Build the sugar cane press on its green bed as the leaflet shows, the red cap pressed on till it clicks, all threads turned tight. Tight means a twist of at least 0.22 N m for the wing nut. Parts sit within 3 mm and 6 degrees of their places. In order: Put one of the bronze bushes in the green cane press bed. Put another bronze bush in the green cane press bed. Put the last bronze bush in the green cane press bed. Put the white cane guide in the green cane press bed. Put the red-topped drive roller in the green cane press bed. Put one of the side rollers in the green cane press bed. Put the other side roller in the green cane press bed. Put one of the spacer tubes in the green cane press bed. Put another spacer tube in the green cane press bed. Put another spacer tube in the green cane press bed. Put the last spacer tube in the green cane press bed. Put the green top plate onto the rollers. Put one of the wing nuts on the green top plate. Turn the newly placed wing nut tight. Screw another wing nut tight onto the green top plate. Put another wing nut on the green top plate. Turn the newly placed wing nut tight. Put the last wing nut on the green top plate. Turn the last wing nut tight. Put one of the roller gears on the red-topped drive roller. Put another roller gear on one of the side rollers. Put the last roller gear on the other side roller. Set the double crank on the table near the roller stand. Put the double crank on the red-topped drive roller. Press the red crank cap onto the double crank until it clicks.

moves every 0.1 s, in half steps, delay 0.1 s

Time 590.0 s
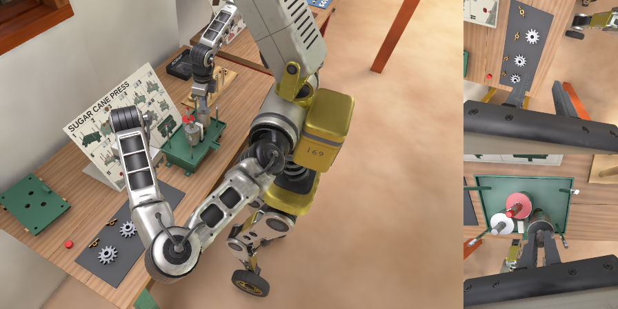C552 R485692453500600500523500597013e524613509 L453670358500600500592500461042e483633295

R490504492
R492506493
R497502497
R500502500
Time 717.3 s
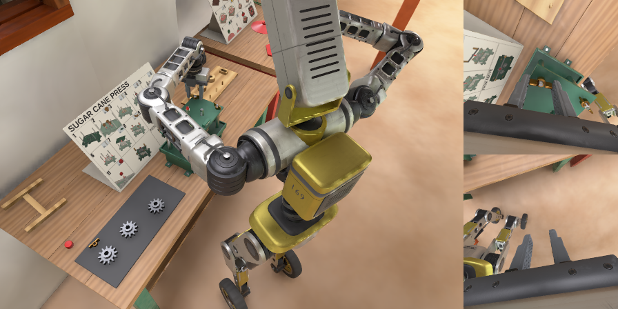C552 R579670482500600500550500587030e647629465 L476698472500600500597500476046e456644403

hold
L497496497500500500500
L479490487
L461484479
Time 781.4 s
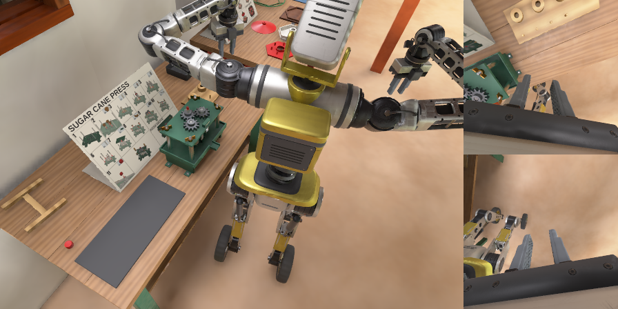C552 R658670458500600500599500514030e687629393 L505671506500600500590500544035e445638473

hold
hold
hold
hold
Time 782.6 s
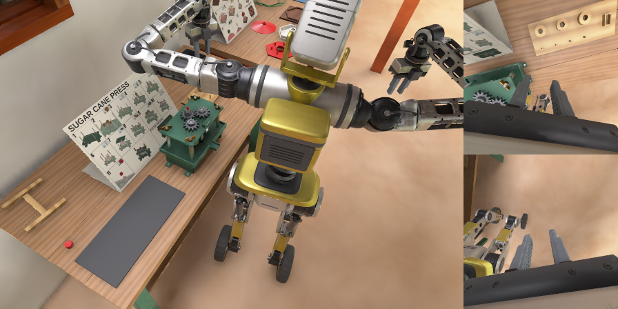C552 R657670458500600500599500515030e687629394 L479671504501600500582499557035e435641451

L396500491499484502500
L396502491500484500500
Re501500498 L396504491500482500500e497486451
L396502491499482502500e500470456
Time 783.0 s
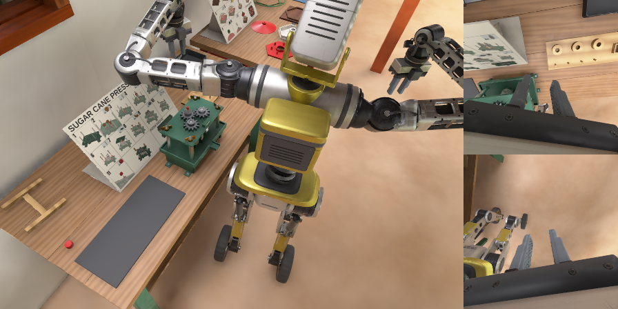C552 R657670458500600500599500515030e687629394 L455672502501600500574499567035e433641438

L397502492501482503500e502464463
L397502492501484503500e504462470
L397510492499484502500e504472482
L403524494500484500500e502490494
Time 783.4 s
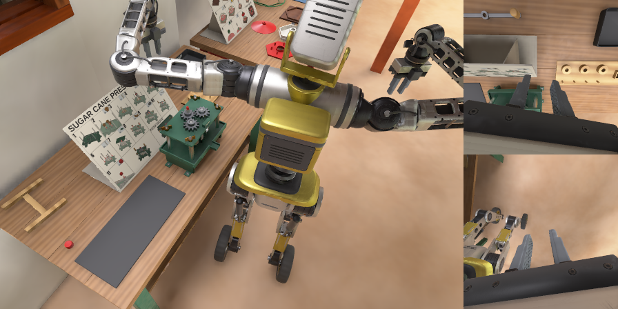C552 R657670458500600500599500515030e687629394 L432672500500600500564500577035e433634430

L418550494502486501500
L434574495501488503500
L446588497499492502500
L454594498500492500500
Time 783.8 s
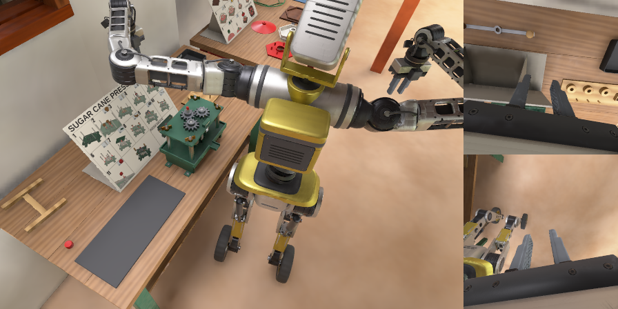C552 R657670458500600500599500515030e687629394 L413682498500600500556500583035e433633429

L458598499500492500500
L459596497502494501500e497520522
L459590497502494501500e498524525
L463584498502494501500
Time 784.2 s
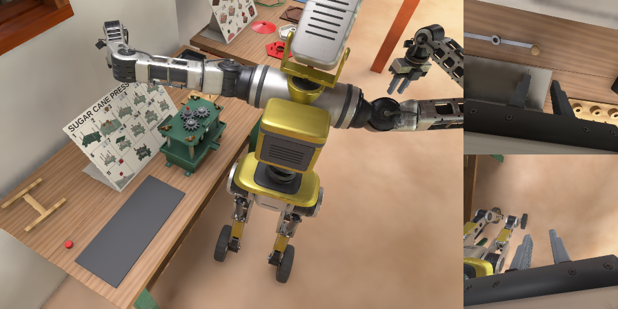C552 R657670458500600500599500515030e687629394 L403703497501600500551500586035e433636433

L471570499499494502500
L477556499499496502500
L487542500
L494528500
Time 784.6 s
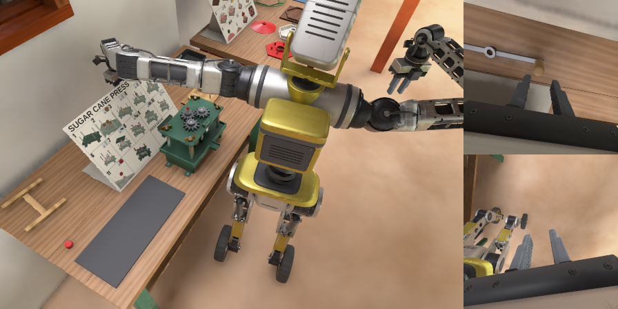C552 R657670458500600500599500515030e686629394 L397719497500600500547500588035e433639440

L498514499500498500500
hold
hold
hold
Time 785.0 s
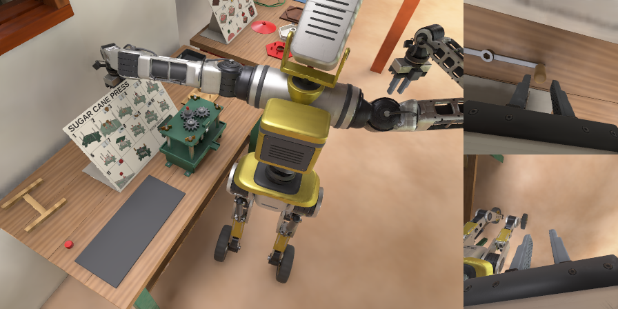C552 R657670458500600500599500515030e687629394 L396723497500600500547500588035e433640442

hold
Le503490505
hold
Le504486508
hold
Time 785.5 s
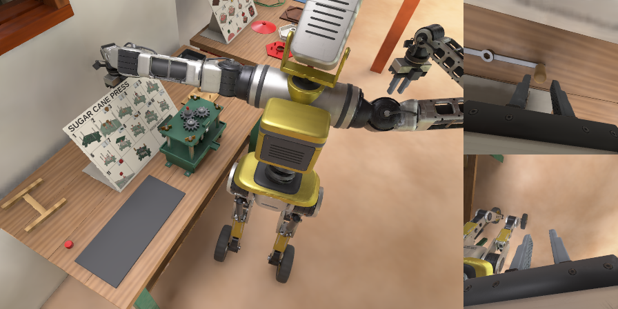C552 R657670458500600500599500515030e687629394 L396723497500600500547500588035e433639443

Le503488511
hold
Le504486508
Le505482512
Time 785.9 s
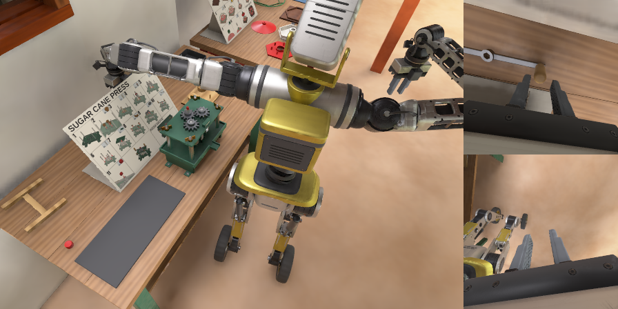C552 R657670458500600500599500515030e686629394 L396723497500600499547500588035e434636445

hold
hold
hold
hold
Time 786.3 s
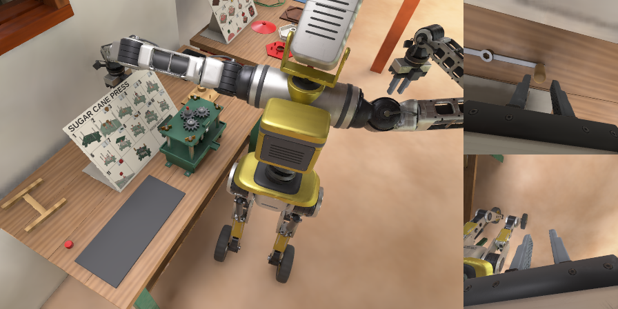C552 R657670458500600500599500515030e686629394 L396723497500600500547500588035e434634446

L496514499500498500500
L494530498
L496538499500498500500
L500540500
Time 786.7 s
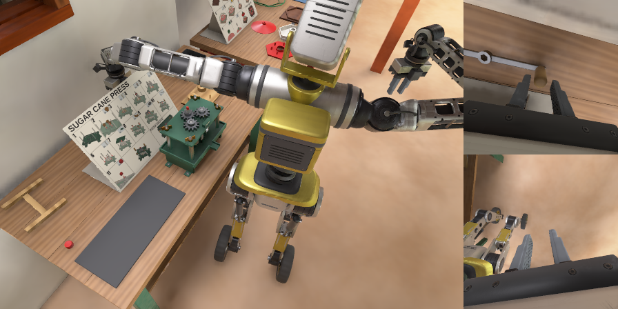C552 R657670458500600500599500515030e687629394 L395727497500600500546500589035e435636448

L500538500
L500538500
L500532500
L500524500
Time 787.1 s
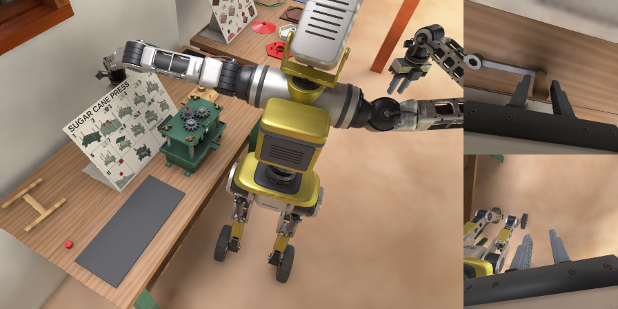C552 R657670458500600500599500515030e687629394 L395736497501600500545500589035e435640452

L500514500
hold
hold
L500500500499500502465
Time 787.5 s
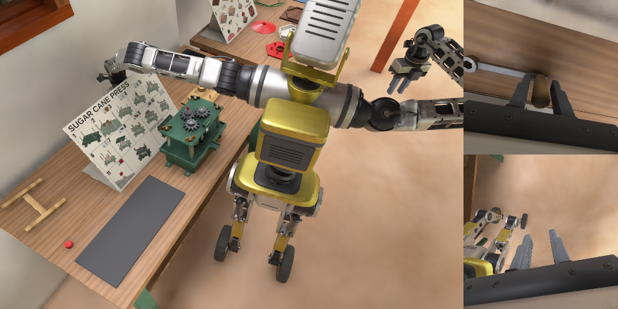C552 R657670458500600500599500515030e687629394 L395738497500600500545500589035e436642454

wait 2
L500500500500500500500
L500496500
L500478500
L500456500
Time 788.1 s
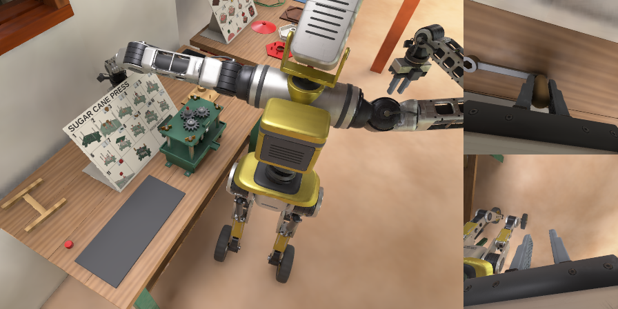C552 R657670458500600500599500515030e687629394 L395738497500600500545500589023e436642453

L505436504499502502500
L517426512498506499500
L532422523498510499500
L546420532498514499500
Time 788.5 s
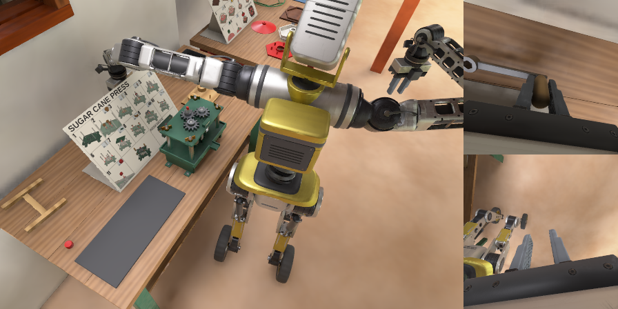C552 R657670458500600500599499515030e687629394 L397726498500600501547499588023e435635448

L553420538500516500500
L556420541500518500500
L558420542498518499500
L560426543498518499500
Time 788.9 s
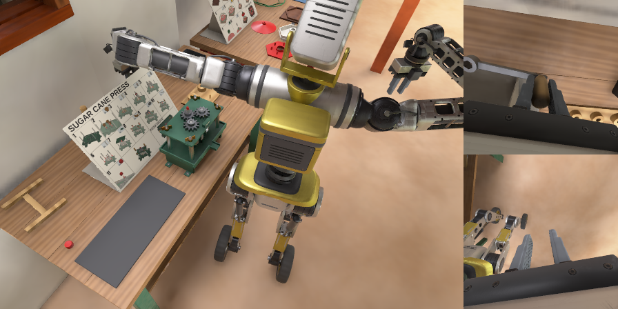C552 R657670458501600500599499515030e687629394 L408708506500600501558500582023e435629443

L568450550500522500500
L574478556500524500500
L576516556500524500500
L575544554500522500500
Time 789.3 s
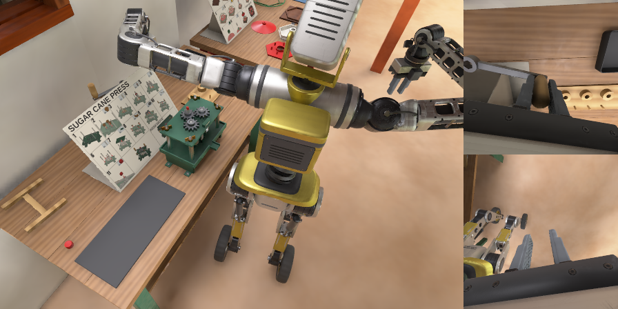C552 R657670458501600500599499515030e687629394 L423697517500600500570500571023e435630447

L571558553500522500500
L570560550499522502500
L570560550499520502500
L570558550499520502500
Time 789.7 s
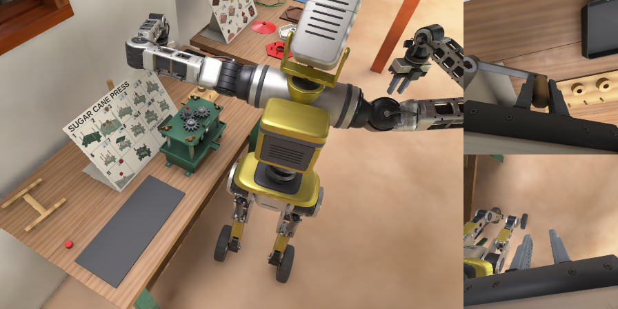C552 R657670458500600500599500515030e686629394 L439709529501600501582499558023e437641457

L566556549499520502500
L563554546499520502500
L551548538499516502500
L537542527499510502500
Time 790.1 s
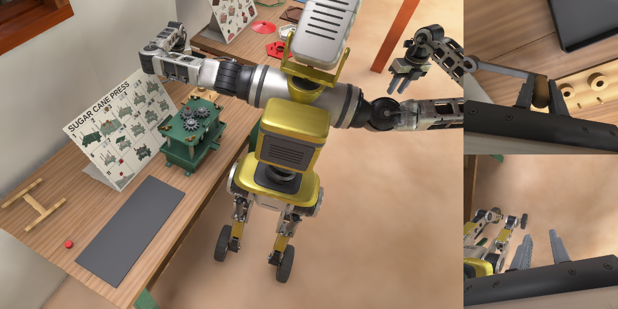C552 R657670458500600500599500515030e687629394 L454722540501600500590499544023e444655469

L520534515499506502500
L509524505
L502512501
hold
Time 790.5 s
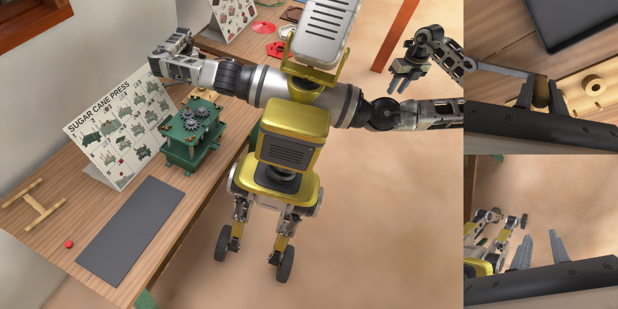C552 R657670458500600500599500515030e687629394 L459730544502600500592498539023e448661474

L498496499499500504500
L499496497
L501498498499500504500
hold
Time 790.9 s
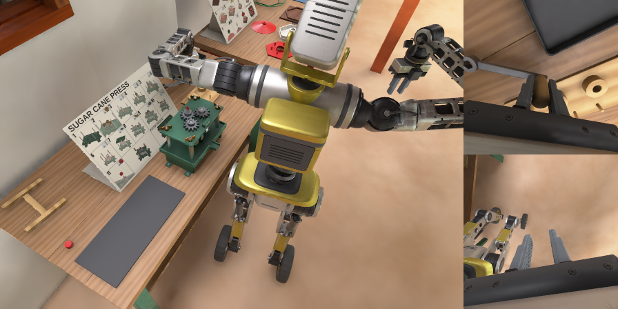C552 R657670458500600500599500515030e687629394 L460731544501600500592499539023e448661474

L502494501
L510480509
L524462518
L535446528e517492525
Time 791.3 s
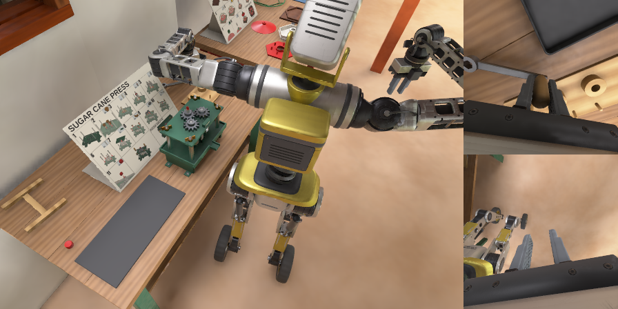C552 R657670458500600500599500515030e686629394 L461729544500600500592500539023e449661474

L544436533e523488533
L550434533
L558438527499498502500
L573454515499494502500
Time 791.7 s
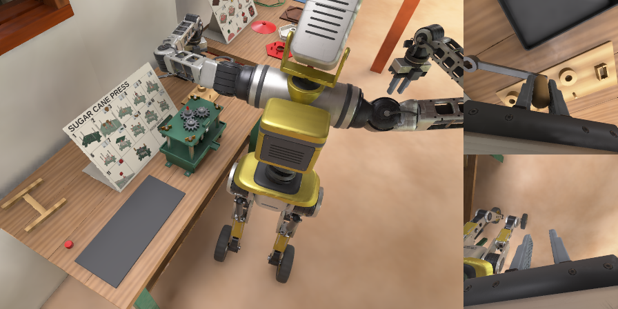C552 R657670458500600500599499515030e687629394 L470717551500600500592500539023e454659481

L585470503499492502500
L592484488499490502500
L595494480499488502500
L595500478499488502500
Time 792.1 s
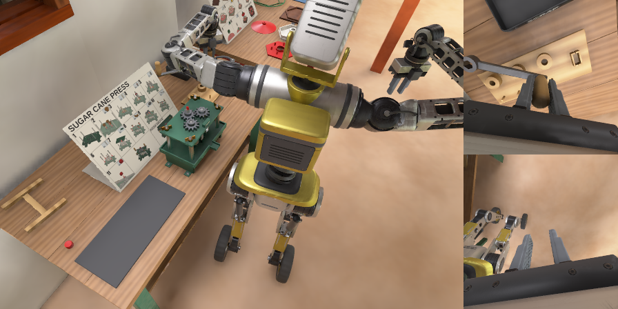C552 R657670458500600500599500515030e687629394 L488709552500600500589500546023e459660486

L595500478499488502500
L596498477497488501500
L596496477497488501500
L595498478499488502500
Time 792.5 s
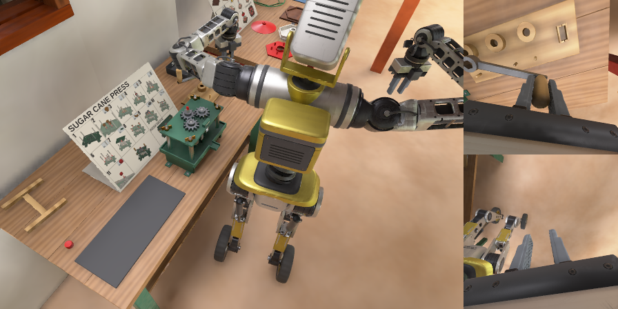C552 R657670458500600500599500515030e687629394 L509710547499600500584501555023e466663490

L593500478499488502500
L593502478500488500500
L589508479499488502500
L576522479497490501500
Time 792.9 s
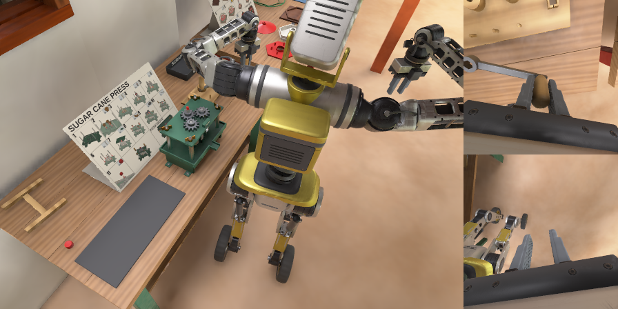C552 R657670458500600500599500515030e687629394 L530710542500600501578500563023e477666495

L561538482497494501500
L541552484
L529554488499498502500
L523554488
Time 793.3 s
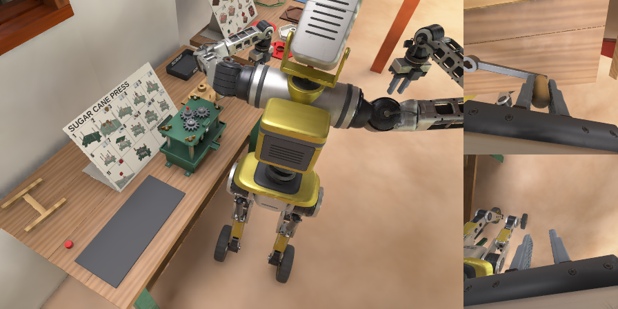C552 R657670458500600500599500515030e687629394 L544718539500600500574500567023e486671497

L520550490
L515540492
L510526495
L504512495
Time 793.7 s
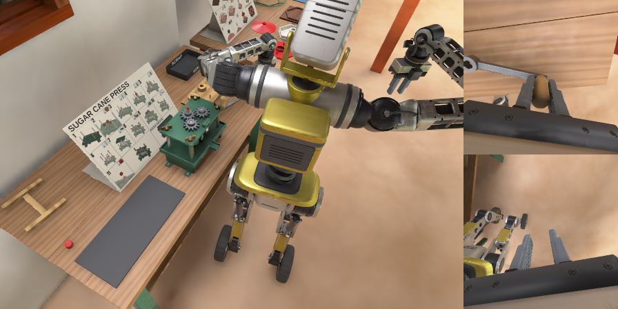C552 R657670458500600500599500515030e686629394 L549729537500600501574500568023e489676496

L501502498
L498498499497498501500
hold
hold
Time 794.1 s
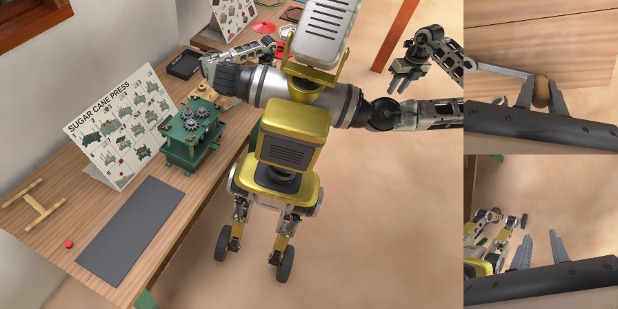C552 R657670458500600500599500515030e686629394 L549731536500600500573500568023e490677495

L500508500
L500518500
L499522497498500499500
L498522499
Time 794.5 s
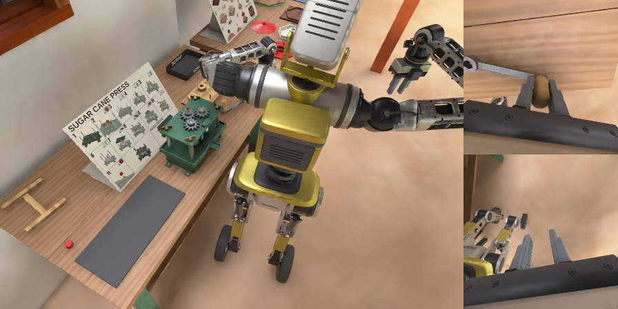C552 R657670458500600500599500515030e687629394 L549733536500600500573500568023e490678495

L498518499
L501516498499502502511
hold
L500502500
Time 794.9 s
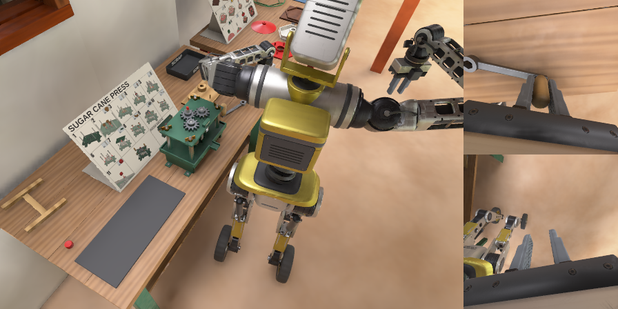C552 R657670458500600500599500515030e686629394 L549738536501600500573499568028e490679494

hold
L500498500
L500480500
L500458500
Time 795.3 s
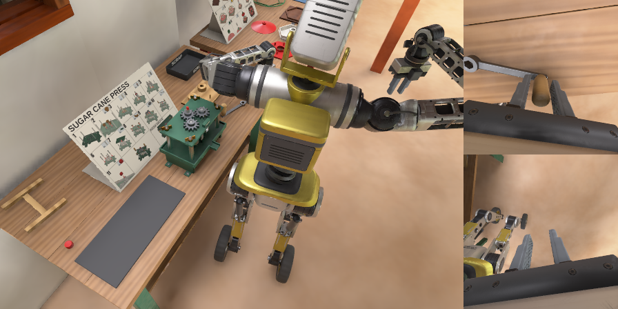C552 R657670458500600500599500515030e686629394 L549737536500600500573500568034e490679494

L499442497
L493434496
L477430486
L463428473
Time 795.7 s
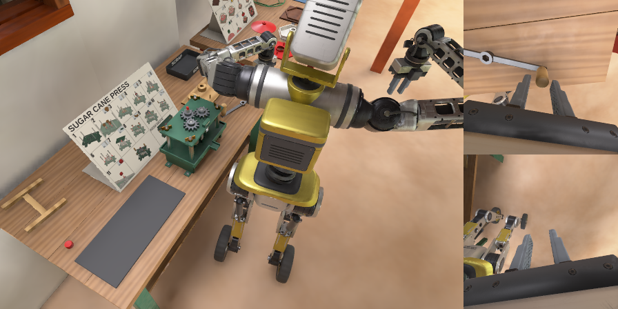C552 R658670458500600500599500515030e686629394 L548724535501600500573499568034e488675496

L450426465
L443424461e437462488
L442422460e432444488
L440422459e433438485
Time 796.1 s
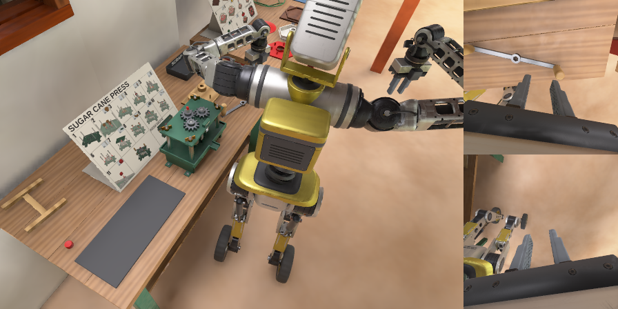C552 R657670458500600500599500515030e687629394 L537707528501600501573499568034e476669494

L440424459e436444477
L440424459e440442472
L440426457e447444470
L440428457
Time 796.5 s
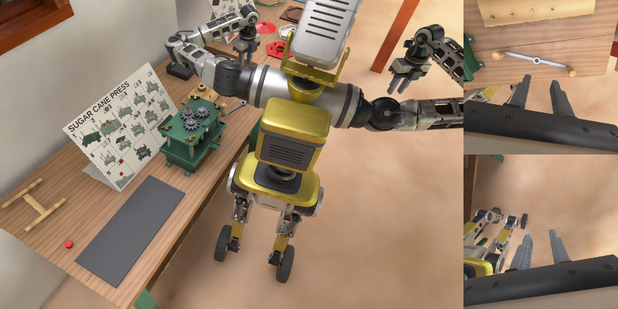C552 R657670458500600500599500515030e687629394 L524690519501600501573499568034e462655489

L440432459
L441438462
L450450465
L459460472
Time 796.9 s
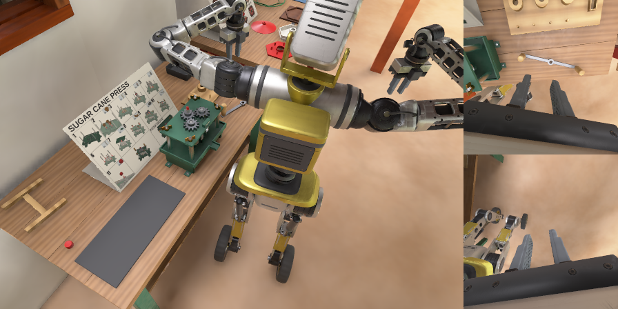C552 R657670458500600500599500515030e686629394 L511676510501600501573499568034e451647481

L469472479
L479484487
L492492493
L499498497
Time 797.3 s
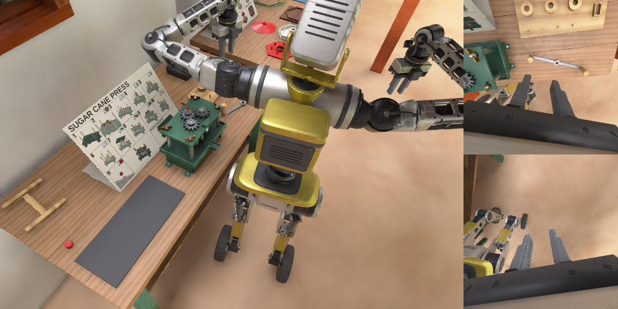C552 R657670458500600500599500515030e686629394 L505671506501600500573499568034e446644475

hold
hold
B498500504
B493500514
B487500528
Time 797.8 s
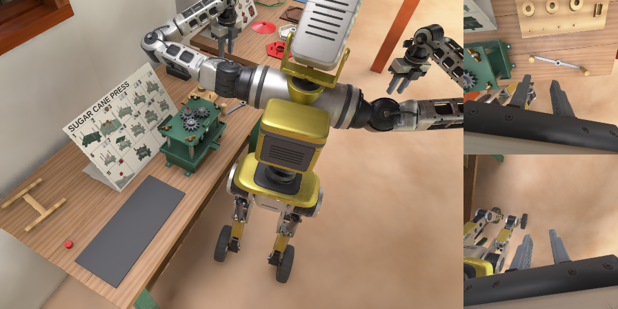C552 R657670459500600500599500516030e686629394 L504671505500600500573500569034e446644474

R498498499 L497498497 B480499542
L496500499500498500500 B474499553
R498500499 B470498562
L499500497 B468498568
